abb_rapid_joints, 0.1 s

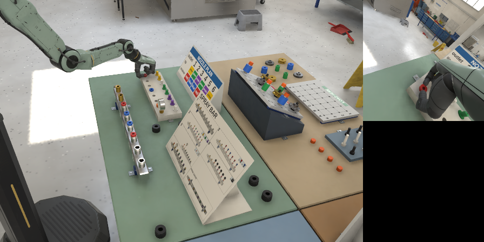R joints -4 24 62 -10 -48 15, 747 38 33, 4 0 -100, 99 -13 4, 7, tips 22 37 128, 24 73 130, 8 53 78, -14 49 70. Torso joints 823. Base. Camera -339 -1176 977, 60 52 -61, 67 -74 3
MoveAbsJ [-3.8,23.7,62.0,-9.6,-47.5,15.4], vmax, fine, tool0;
g_MoveTo 6.9;
Set_thumb [22.4,36.9,128.1];
Set_index [23.9,73.0,130.2];
Set_middle [8.3,52.8,77.5];
Set_ring [-13.5,49.4,70.4];
Set_torso [823.4];
Set_base [0.0,0.0,0.0];

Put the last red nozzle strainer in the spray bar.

MoveAbsJ [-3.6,22.7,67.7,-8.8,-52.1,14.2], vmax, fine, tool0;
g_MoveTo 0.0;
Set_thumb [23.2,43.7,125.5];
Set_index [24.9,65.3,126.7];
Set_middle [8.3,53.2,76.5];
Set_ring [-13.5,50.2,68.3];
Set_base [-0.1,0.0,0.0];
